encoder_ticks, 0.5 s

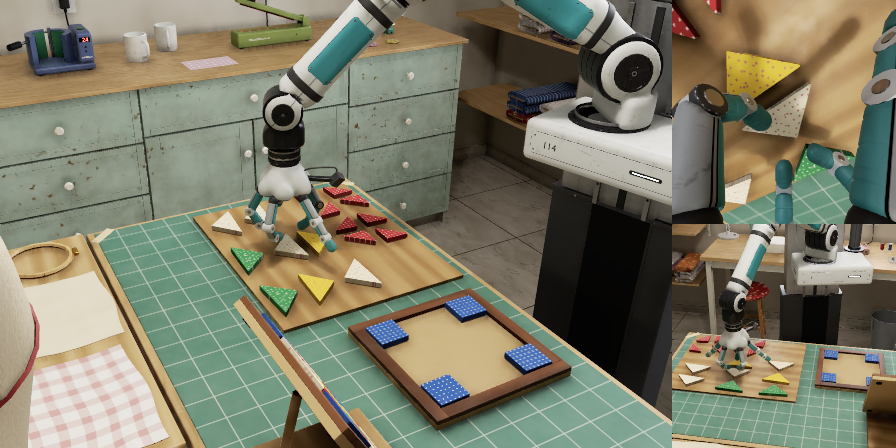R joints 39 50 87 0 43 -26, 527 -379 51, 0 0 -100, 97 -23 0, 47, tips 0 -32 133, 112 -36 130, 18 25 132, -18 25 132, -109 -35 133. Torso joints 767. Base. Camera 1314 585 727, -61 -64 -47, -73 69 1
2493,2616,3036,2049,2541,1754,47,0,-32,133,112,-36,130,18,25,132,-18,25,132,-109,-35,133,767,0,0,2048

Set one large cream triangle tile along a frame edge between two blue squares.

2492,2654,3027,2049,2512,1755,47,0,-32,133,114,-37,128,18,26,132,-19,25,132,-113,-36,129,767,0,0,2048
